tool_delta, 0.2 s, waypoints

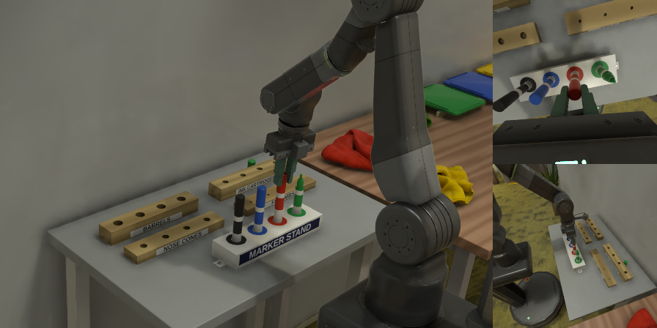R 150 805 1560, -6 100 7, 80 0 61, 20. Base. Camera 960, 4 44 90, 100 -8 0

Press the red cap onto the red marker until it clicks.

R498500511500500500518 B500500500
